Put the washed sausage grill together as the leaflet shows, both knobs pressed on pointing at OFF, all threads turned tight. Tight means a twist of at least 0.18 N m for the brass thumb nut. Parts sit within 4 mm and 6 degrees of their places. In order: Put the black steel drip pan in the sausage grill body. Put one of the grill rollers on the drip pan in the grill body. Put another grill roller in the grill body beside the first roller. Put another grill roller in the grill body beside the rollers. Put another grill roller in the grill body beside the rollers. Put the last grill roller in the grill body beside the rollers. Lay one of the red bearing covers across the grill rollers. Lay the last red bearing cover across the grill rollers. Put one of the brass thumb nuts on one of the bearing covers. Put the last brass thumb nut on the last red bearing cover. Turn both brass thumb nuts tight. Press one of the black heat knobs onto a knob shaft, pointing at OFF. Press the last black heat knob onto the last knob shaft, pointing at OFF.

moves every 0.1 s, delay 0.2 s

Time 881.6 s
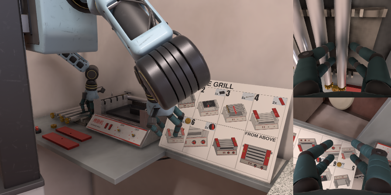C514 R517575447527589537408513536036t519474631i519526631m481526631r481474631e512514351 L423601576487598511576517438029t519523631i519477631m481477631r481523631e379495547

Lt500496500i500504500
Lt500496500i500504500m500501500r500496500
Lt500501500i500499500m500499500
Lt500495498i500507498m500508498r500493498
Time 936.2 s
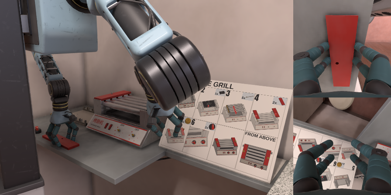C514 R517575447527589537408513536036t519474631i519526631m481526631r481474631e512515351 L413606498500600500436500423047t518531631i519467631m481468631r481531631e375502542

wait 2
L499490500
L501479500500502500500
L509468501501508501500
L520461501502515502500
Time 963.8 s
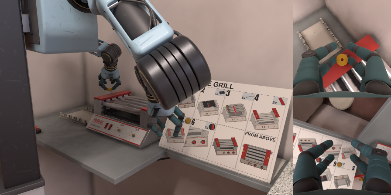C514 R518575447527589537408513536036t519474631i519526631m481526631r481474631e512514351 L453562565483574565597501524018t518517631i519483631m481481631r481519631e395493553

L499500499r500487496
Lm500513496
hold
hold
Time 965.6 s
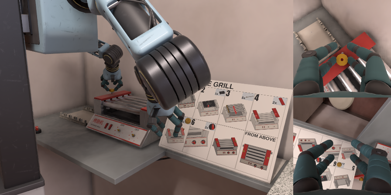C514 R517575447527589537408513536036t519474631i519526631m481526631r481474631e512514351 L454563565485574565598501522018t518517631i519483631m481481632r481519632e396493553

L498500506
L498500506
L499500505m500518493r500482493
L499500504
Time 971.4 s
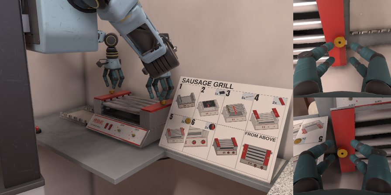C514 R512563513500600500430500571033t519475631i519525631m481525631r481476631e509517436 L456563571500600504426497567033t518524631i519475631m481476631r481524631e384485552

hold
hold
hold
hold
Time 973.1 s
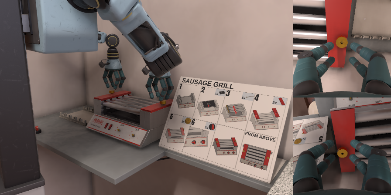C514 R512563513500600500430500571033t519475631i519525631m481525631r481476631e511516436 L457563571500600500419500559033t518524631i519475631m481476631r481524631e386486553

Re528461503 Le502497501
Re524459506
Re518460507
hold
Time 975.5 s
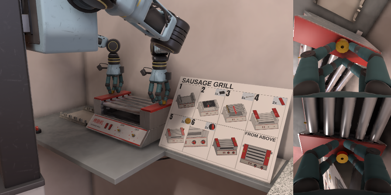C514 R512569519500600500561500580013t519484630i519513629m481520632r481480632e517500443 L458569565500600500537500593021t518519630i519482630m481494626r481505626e388487553

R507500501500555499500m500496499 L494499493500551500500t500497499i500505498m500502499r500498499
R504499499501529499500t500494500i500506500m500503499r500498498 L496499496500527500500t500501500i500499500m500499500r500501500
R498499498501490499500i500506500m500504499r500497498 L501499499500491500500t500503500i500497500m500497500r500503500
R493500496501457500500m500504499r500496498 L505499502500460500500t500503500
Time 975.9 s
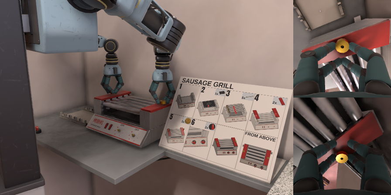C514 R515569521500600499599501515021t519482631i519518631m481520632r481480632e514500445 L456569563500600500589500546023t518520630i519481631m481493627r481506627e386486553

R490500494500434500500i500503500r500497499 L507499505500440500500
R489499492500425500500r500498500 L507499507500431500500
R491499489500423500500r500499501e510496494 L505499508501429500500t500498500m500494501r500506501e507502502
R493499487500423500500r500500501 L503499509501428500500t500499500i500499500m500490503r500510503
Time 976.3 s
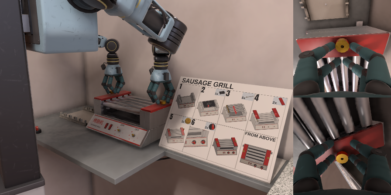C514 R513569520500600500582500557032t519476631i519524631m481524631r481476630e515501444 L458569564500600500562500578028t518523630i519478631m481491627r481509627e387487553

R496499486500422500500 L501499509501428500500t500500501m500489503r500511503
R498499486500422500500 L499499510500428500500i500499500m500491503r500509503
R501499486500422500500 L496499509500429500500t500501500
R503499487499426500500t500504500i500495500m500495500r500505500e510493494 L494499508500432500500t500496500i500504501m500501502r500500502
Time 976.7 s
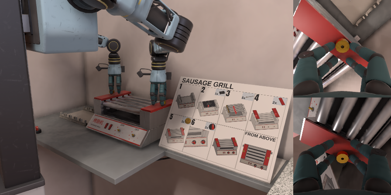C514 R511569516500600500507500600033t519476631i519524631m481524631r481475631e520500441 L459569568500600500485500599028t518522631i519478631m481482629r481518629e388487553

R503500490499445500500e507493497 L494500505501449500500t500491497i500513496m500512497r500488497
R502500494499471500500t500504500i500495500m500495500r500505500 L497499502501473500500t500496500i500504500m500503500r500498500
R499499500500510500500t500500501i500499500m500499500r500501500 L501499497500509500500t500491497i500515495m500513495r500486495
R497499505500543500500t500508497i500486495m500486495r500514495 L504499493500540500500t500483493i500527487m500521489r500479489
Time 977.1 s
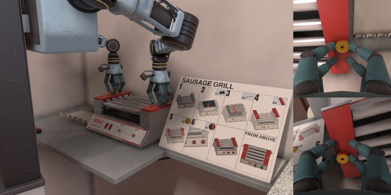C514 R512569513500600500436500577026t519479631i519521631m481521631r481479631e524498439 L457569570500600500424500566023t518520631i519480631m481484630r481516630e387487553

R496499508500565500500t500519492i500470485m500469485r500530485 L505499490500560500500t500481492i500529486m500523488r500476488
R497499510500575500500t500528484i500460473m500457472r500542472 L504499489500569500500t500482493i500527488m500514493r500486493
R500499510501577500500t500519490i500473482m500461476r500539476e486504512 L502499488500571500500t500485495i500522491m500508497r500492497
R503499510501578500500t500490505i500516507m500499501r500501501e486502512 L500498487500571500500t500488496i500519493m500505499r500495499
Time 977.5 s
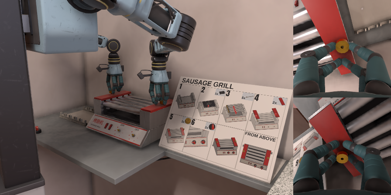C514 R511569515500600500476501597000t519491627i519503625m481519631r481482630e522499440 L458569569500600500458500591021t518519630i519482630m481494626r481505626e388488553

R505499509501578500500i500517508e487500511 L498498487500572500500t500490497i500516495m500502500r500498500
R508499508501578500500t500490505i500517507e488500510 L496499488500572500500t500492498i500513496m500499501r500500501
R509500505500578500500t500495502i500510503m500497500r500504500 L494499489500572500500t500494498i500510497m500497501r500503501
R510500503500574500500i500504501m500496499 L492499490500568500500t500496499i500507498m500497501
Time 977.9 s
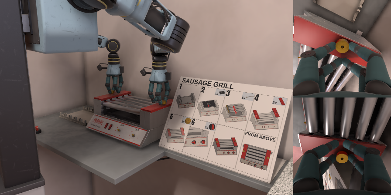C514 R512569519500600500560500580012t519484630i519512629m481520632r481479632e517500443 L458569565500600500537500593022t518519630i519481631m481493627r481506627e388487553

R508500501500555500500r500505499 L494499493500551500500t500498500i500502500m500500499r500501500
R504500500501529499500t500494500i500506500m500502499r500499499 L496499496500527500500t500501500i500499500m500501499
R498500498501490499500i500506500m500503499r500497499 L501499499500491500500t500503500i500497500m500499500r500501500
R493500496501457499500m500504499 L505499502500461500500t500504500i500496500m500497501r500503500e507501502
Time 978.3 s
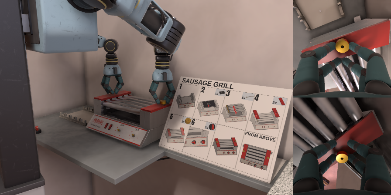C514 R515569521499600499599501516021t519481631i519519631m481520632r481479632e514500445 L456569563500600500589500547024t519520631i519480631m481491627r481508628e386486553

R490499494500435500500r500497499 L507500505500440500500
R490499491500426500500e509496496 L507499507500431500500t500501500i500499500m500492502r500508501
R491499489500423500500 L505499508500429500500t500499500m500490502r500510502
R493499487500422500500 L503499509500428500500t500499500m500490503r500510503
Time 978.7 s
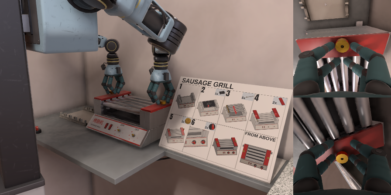C514 R513569520500600500582500557032t519476631i519524631m481524631r481476631e515501444 L458569564500600500562500578031t519524631i519476631m481490628r481511628e387486553

R495499486500422500500 L501499509500428500500m500492502r500508502
R498499486500422500500 L498499510501428500500
R501499486499422500500e511493493 L496499509501428500500m500497501
R504500487499426500500t500506499i500495500m500496500r500504500e510492494 L494499508501432500500t500496500i500505499m500503500r500497500
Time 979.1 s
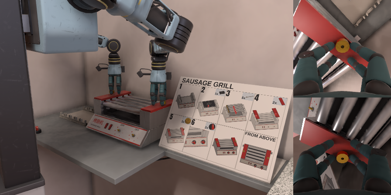C514 R511569516500600501507499600033t519476631i519524631m481524631r481475631e520500441 L459569568500600500485500599030t519523631i519477631m481479631r481521631e388487553

R503500490499445500500 L495499506500449500500t500491497i500515495m500514496r500486496
R502500494500471500500t500505500m500496500 L497499502500473500500t500496500i500504500m500503500r500497500
R499499500500510500500t500503500i500496500m500501500r500504500 L501499497500509500500t500490496i500516494m500515494r500486495
R496499505500543500500t500499500i500499500m500499500r500501500 L504499493500540500500t500480492i500530485m500524487r500476488
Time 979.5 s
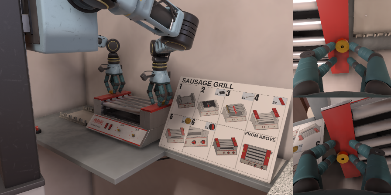C514 R512569513500600500436500577024t519480631i519521631m481522631r481478631e524498439 L457569571500600500424500565023t519520630i519480631m481484630r481516629e387487553

R496499508500566501500t500507497i500488496m500487496r500512496 L505499490500560500500t500477489i500535480m500529483r500472483
R497499510500575500500t500516493i500476488m500473488r500525489e486504512 L504499488500569500500t500481492i500530485m500516491r500484491
R499499510500577500500t500523488i500465479m500463479r500536479e486502512 L502499487500571500500t500482493i500527488m500512495r500488494e503497501
R502499510500577500500t500517491i500474484m500465480r500534481e486501512 L500499487500572500500t500485495i500523491m500508497r500492497
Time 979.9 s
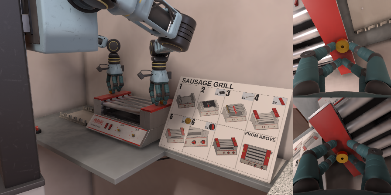C514 R511569515500600500476500597014t519484629i519514630m481520631r481481630e522499440 L458569569500600500457500590020t519519630i519482630m481495625r481506626e388488553

R505499509501578500500t500490505i500514507m500499501r500501501e487501511 L497498487500572500500t500486496i500521492m500506498r500494498
R507499508501578500500t500489505i500516506 L495499488500572500500t500488496i500519493m500504498r500495498
R509499506501578499500i500515506 L493499489500572500500t500490497i500516494m500502499r500498499
R510500504500574499500m500497501 L492499491500568500500t500493498i500511497m500500501r500499500
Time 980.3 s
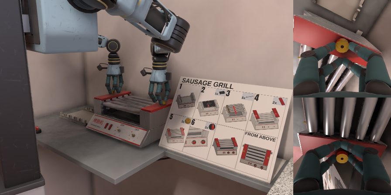C514 R512569519499600500560501580000t519490628i519506627m481519631r481480631e517500443 L458569565500600500537500593021t519519630i519481631m481495626r481507627e388487553

R508500501500556500500r500504500 L493499493500551500500t500498499i500504499m500501500r500499500
R504499499500529500500t500492500i500508500m500503500r500498500 L496499496500527500500t500501500i500499500m500499500r500501500
R498500497501490500500t500493500i500507500m500504499r500497499 L501499499500491501500t500503500i500497500m500498500r500503500
R493500496501457500500t500495500m500505499r500496499 L505499502500460500500t500504500i500496500m500496500r500504500
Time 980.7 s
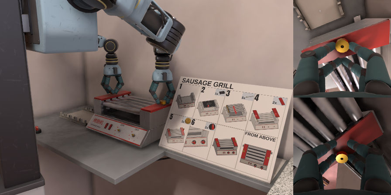C514 R515569521500600499599500515020t519482631i519518631m481520632r481479632e514500445 L456569563500600500589500546023t519520631i519481631m481493627r481507627e386485553

R490500494501435500500e506497497 L507500505500440500500t500503500
R489499492500425500500m500502500e507496496 L507500507500431500500t500501500m500495501r500505501
R491499489500423499500e510496495 L505499509500429500500t500499500m500491502r500508502
R493499488500422500500e511496493 L503499509501428500500m500489503r500510503
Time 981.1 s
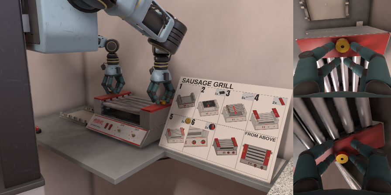C514 R513569520500600500582500557033t519476631i519524631m481525631r481476631e515501444 L458569564500600500562500578031t519524631i519477631m481490627r481511627e387486553

R496499486500422500500e512496492 L501499509501428500500m500490503r500509503
R498499486500422500500e512495492 L499499509501428500500t499500500
R501499486500422500500 L496499509500429500500m500496501r500504501
R503500487499426500500t500504500i500495500m500494500r500505500 L494499508500432500500t500496501i500505500m500502501r500497501
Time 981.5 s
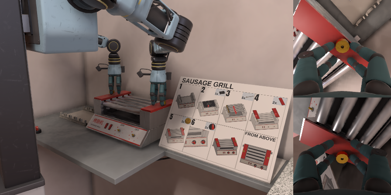C514 R511569517500600500507500600033t519476631i519525631m481525631r481475631e519500442 L459569568500600500485500599030t519523631i519476631m481480630r481520630e388488553

R503500490499445500500 L495499506500449500500t500492498i500514496m500513496r500487496
R503499493500467500500t500504500m500494500r500505500 L497499503501469500500t500496500i500504500m500503500r500497500
R501499496500485500500m500498499r500502500 L498499500500486500500t500492497i500512496m500512496r500488496
Rt500508498i500487496m500485495r500513496 Lt500484494i500523490m500519491r500481491
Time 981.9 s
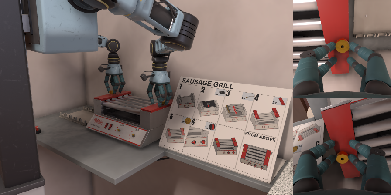C514 R512569513500600500436500577026t519479631i519521631m481521632r481479631e523498439 L457569571500600500424500565023t519520631i519481631m481484630r481516630e388488553

Rt500519492i500471486m500468484r500530485 Lt500482492i500527487m500522489r500477488
Rt500527485i500460473m500456471r500542472 Lt500485494i500523489m500513493r500487493
Rt500518490i500473482m500461476r500537477 Lt500486496i500521492m500507498r500493498
Rt500490505i500516507m500499500r500501501 Lt500488497i500518494m500504499r500496499
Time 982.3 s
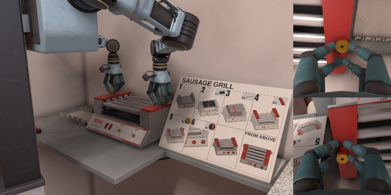C514 R512569513500600500429500571000t519491627i519504625m481519631r481482630e524498438 L457569571500600499420500559021t518519630i519481630m481494626r481505626e387488553

Rt500489505 Lt500489497i500516494m500503499r500497499
Ri500516507 Lt500491498i500513496m500500501r500499500
Rm500497500 Lt500494498i500510497m500497501r500503501
Rm500496500r500503500 L500498498t500495499i500508498m500495502r500505502
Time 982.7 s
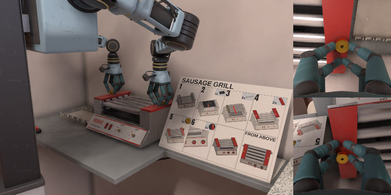C514 R512569513500600500430500571012t519484630i519513629m481520632r481480632e524498438 L457569571500600500420500560022t518519631i519481631m481494627r481506627e387488553

Ri500501500m500495499r500504499 Lt500496499i500506498m500494502r500506502
Rm500494499 Lt500497499i500505499m500494502r500506502
Rt500501500i500499500 Li500504499r500505502
Rm500493498r500505499 Lt500497499i500503499m500496501
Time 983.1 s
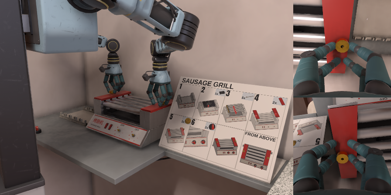C514 R512569513500600500430500571021t519482631i519518631m481520632r481480632e524498438 L457569571500600500420500560023t518520631i519481631m481489629r481511629e387488553

L500499498r500503501
R499499500500514500500 L501499496501512500500i500505499m500499500r500501500
R497499503500537500500m500492497r500506498 L504499493500534500500t500495499i500507498m500502500r500498499
R496500507500559500500e489503509 L505499491500554500500t500494498i500509497m500504498r500495498
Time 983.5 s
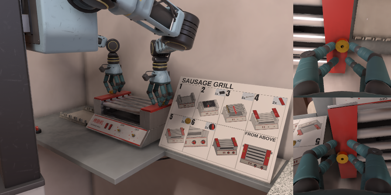C514 R512569513500600500430500571019t519482631i519517631m481520632r481480632e524498438 L457569571500600500420500560024t518520631i519480631m481485630r481515630e387488553

R496500509500572500500m500491497r500507498e487503511 L505499489500566500500t500493498m500505498
R499500510500576500500e485503513 L503499487500570500500t500494498m500503499
R501499510501578500500e486503511 L501499487500572500500i499507498m500501500r500499500
R504499510501578500500m500491497e486503511 L499499487500572500500m500499501r500501501
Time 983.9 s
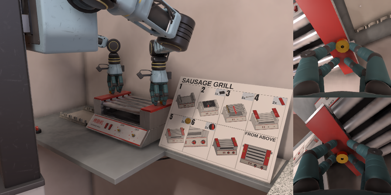C514 R511569516500600499487501599019t519483631i519517631m481520632r481480632e521499440 L458569569500600500467500594023t518520631i519481631m481488629r481511629e388488553

R507499508501578500500m500490497r500508497e487502510 L497498487500572500500t500495499i499506499m500498501r500502501
R509499506501578500500e489502509 L494498488500571500500i499505499
R510499504500578500500m500490497r500509497e490501507 L492499490500572500500t500496499r500502500
R509499502500566499500m500490497r500510497e491501506 L493499492500561500500t500498499i500503499r500501500
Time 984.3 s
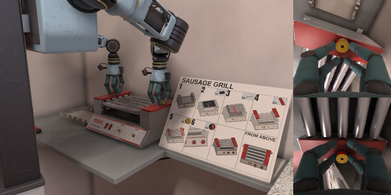C514 R512569520500600500569501572019t519483631i519517631m481519631r481480632e517500444 L458569565500600500547500588023t518520631i519481631m481488629r481512629e388487553

R506499500500544499500e494500503 L494499494500541500500t500500499i500500499m500501500r500499500
R501499498501510499500t500493500i500507500m500497497r500503497e499499502 L499499497500509500500t500502500i500498500m500498500r500501500
R495499497501472500500m500498497r500502497 L503499500500474500500t500504500i500496500m500496500r500503500
R491499495501444500500m500499497r500501497 L506499504500448500500t500504500r500504500
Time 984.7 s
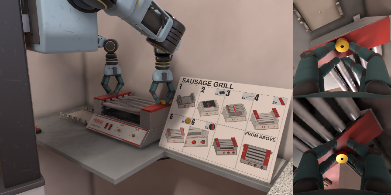C514 R515569521500600500599500513019t519482631i519517631m481519631r481480631e514500445 L456569563500600500590500544025t518521631i519479631m481487629r481513629e386486553

R490499493500429500500m500499498r500500498 L507499506500435500500t500502500i500498500m500494500r500506500e509503502
R490499490500424500500m500500499r500500499 L506499508500430500500m500494501r500507501
R492499488500422500500m500501500r500499500 L504499509500429500500t500499500m500494501r500506501
R494499487500422500500m500501501r500499501e512496492 L502499510500428500500r500505501
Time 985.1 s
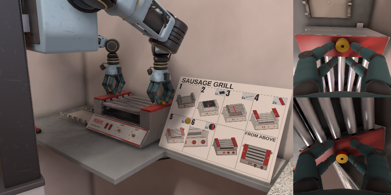C514 R513569520500600500575500566032t519476631i519524631m481521629r481479629e516500444 L458569564500600500554500584032t518524631i519476631m481482629r481517629e387487553

R497499486500422500500m500502501r500498501e512495493 L499499509501428500500m500497501r500503501
R500499486500422500500m500502501r500498502e512493492 L497499509501428500500r500502501
R502499486500422500500m500502501r500498501e511494493 L495499509501428500500
R503500488499434500500t500504500i500495500m500497501r500503501e508495494 L495499507500439500500t500495500i500505499m500504500r500496500
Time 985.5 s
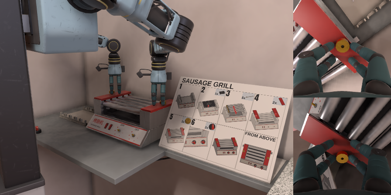C514 R511569516500600501496499600033t519476631i519524631m481522630r481477630e520500441 L459569568500600500475500597031t518524631i519476631m481478631r481522631e388487553

R503500492499456500500e504497497 L496499504500459500500i500505500
R500499497500490500500t500504500i500495500r500504500e500499502 L499499499500491500500t500499500i500502500m500501500r500499500
R497499502500528500500t500504500i500496500m500501500r500504500 L502499495500526500500t500492497i500513496m500512496r500488496
R496499506500556500500t500508498i500487496m500487496r500513496 L504499491500552500500t500483493i500526488m500525489r500475489
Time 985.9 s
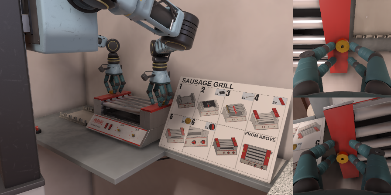C514 R512569513500600500433500575026t519479631i519521631m481521631r481479631e524498439 L457569571500600500423500563025t518521631i519479631m481480631r481520631e387487553

R496499509500571500500t500519492i500471485m500469485r500531485 L505499489500566500500t500477489i500535481m500533482r500467482
R498499511500576500500t500527484i500460472m500456471r500542471 L503499488500570500500t500479491i500532483m500523487r500477487
R501499511500578500500t500517490i500474482m500462477r500537477e485502512 L501498487500571500500i500530485m500515492r500484492
R504499510501578500500t500490505i500516507m500499501r500501501e487500511 L499498487500571500500t500482493i500527487m500512494r500488494
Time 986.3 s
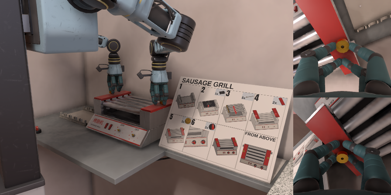C514 R511569516500600500486500599000t519491627i519504625m481519631r481482631e521499440 L458569568500600500467500594021t518519630i519482630m481495625r481505626e388488553

R506499508501578500500t500489505i500517507 L497498487500572500500t500484494i500525489m500510495r500490495
R508499506501578499500 L495498488500572500500t500485495i500523490m500508496r500491496
R510500504500578500500t500495502m500497500 L493499489500572500500t500486496i500521491m500507497r500493497
R509500502500566500500r500504499 L493499492500561500500t500493498i500511496m500504498r500496498
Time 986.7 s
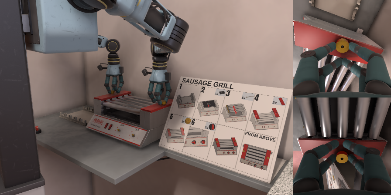C514 R512569520500600500569500573012t519484630i519513629m481520632r481479632e517500443 L458569565500600500547500589021t519519630i519482630m481494626r481505626e388487553

R507500500500544500500i500501501m500496499r500505499 L495499494500541500500t500500499i500501500m500501500r500500499
R501500498501510499500t500493500i500507501m500503499r500497499 L499499497500509500500t500502500i500498500m500498500r500502500
R495500497501472499500t500494500m500504499r500496499e502497500 L504499500500475500500t500503500i500497500m500497500r500503500
R491500495501444499500m500505499e506496499 L506499504500449500500
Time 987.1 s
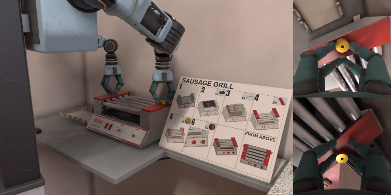C514 R515569521499600500599501513021t519481631i519518631m481520632r481480632e514501445 L456569563500600500590500544024t519520630i519480631m481494627r481507627e386486553

R490499493500429500500 L507499506500435500500e508503502
R491499490500424500500i500501500m500501500 L505499508500429500500t500499500m500494501r500506501e508502502
R492499488500423500500 L504499509501428500500t500499500i500499500m500490503r500510503
R494499487500422500500 L502499509501428501500t500500501m500489503r500511503
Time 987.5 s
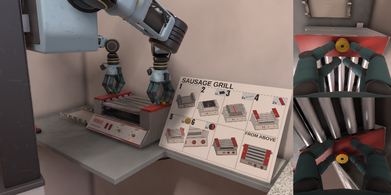C514 R513570520500600500575500566033t519475631i519524631m481525631r481476631e516500444 L458569564500600500554500584028t519523630i519478631m481491626r481509627e387487553

R497499486499422500500 L500499509500428500500m500492503r500508503
R500499486499422500500 L497499510500428500500
R502499486499422500500e511494493 L495499509500428500500
R503499488500434500500t500506500i500494500m500495500r500505500e510493494 L494499507500439500500t500496499i500505499m500503500r500497500
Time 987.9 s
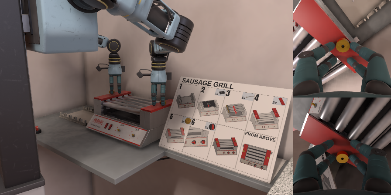C514 R511569516500600500496500600033t519475631i519524631m481524631r481476631e520500441 L459569568500600500475500597029t519523631i519477631m481481630r481520630e388487553

R503499492500456500500 L496499504501459500500t500484494i500523491m500521492r500479492
R501499497500490500500m500495500r500505500 L499499499501491500500t500472487i500540478m500538479r500462478
R497500502500528500500t500504499i500494499m500495499r500505499 L502499495500526500500t500470483i500541472m500539473r500461472
R496500506500556501500t500512495i500482493m500481493r500518493 L504499491500552500500t500475488i500536479m500522486r500478486
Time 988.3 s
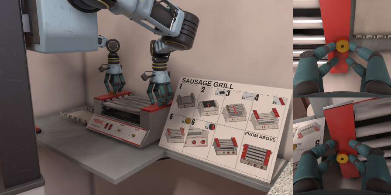C514 R512569513500600501433500575024t519480631i519520631m481521631r481479631e524498438 L457569571500600500422500563021t519520630i519482630m481489627r481511628e387487553

R496499509500572501500t500519491i500471485m500470485r500529485 L504499489500566500500t500479491i500531483m500517490r500483490
R499499510500577500500i500476487m500471486r500529486e485503513 L503498487500570500500t500481492i500528485m500514492r500486492
R501499510500578500500t500491504i500512505m500498501r500501501e486501513 L501499487500571500500t500483494i500526488m500512494r500488494
R504499510500578500500t500490505r500501501 L498499487500572500500t499484494i500524489m500510495r500489495
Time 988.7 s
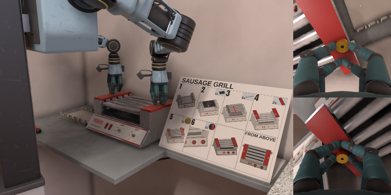C514 R511570516500600500487500599000t519492626i519503625m481519631r481482630e521499440 L459569569500600500467500594020t519519630i519482630m481495625r481505625e388488553

R506499508501578500500 L496498487500572500500t499485494i500523490m500509495r500490495
R508500506500578500500m500496500r500504500 L494499488500572500500t500485495i500521491m500508496r500491496e498493501
R510500504500578499500m500496499 L493499490500572500500t500486495m500507496r500492496e496494500
R509500502500566499500m500495499r500505499 L493499492500561500500t500493498i500511496m500504498r500496498e497495500
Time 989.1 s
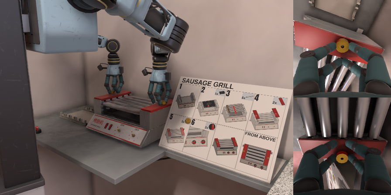C514 R513569519500600500569501572017t519483631i519516631m481520632r481479632e517500444 L458569565500600500547500588021t518519630i519482630m481494626r481506626e387487553

R506500500501544499500r500506499 L495499494500541500500t499500500i500501500m500501500r500499500
R501500499501509500500t500493500i500507500m500502499r500498499 L499499497500509500500t500502500i500498500m500498500r500502500
R495500497501472500500m500503498r500497498 L504499500500474500500t500503500i500497500m500497500r500503500
R491500495500444500500m500503498r500496498 L507499504500448500500
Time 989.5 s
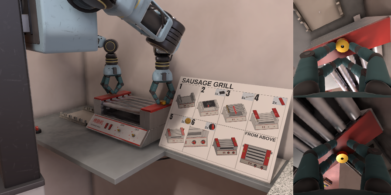C514 R515569521500600500599500512019t519482631i519517631m481520632r481480632e514500445 L456569563500600500590500544023t518520630i519481630m481493626r481507627e386485553

R490499493500429500500i500503500m500503499r500497499e506497497 L507499506500434500500
R491499491500424500500r500498500e509496494 L505499508500430500500t500498500
R492499488500422500500e512496493 L504499509501429500500t500499500m500493502r500507502
R494499487500422500500e512496492 L502499510501429500500m500490503r500510503
